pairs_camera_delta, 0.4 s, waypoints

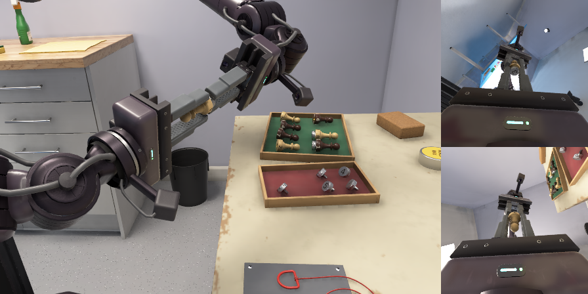R -31 -53 485, 63 -48 61, -8 74 66, 26. L -12 -70 505, -60 49 -63, 29 -59 -75, 19. Camera 350, -5 -90 -43

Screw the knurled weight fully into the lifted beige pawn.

R: position x=+0 y=-2 z=+1 rotation rx=+32.7 ry=-26.8 rz=+33.3 grip=-26 | L: position x=+1 y=+1 z=-1 rotation rx=-32.5 ry=+26.5 rz=-34.0 grip=-6
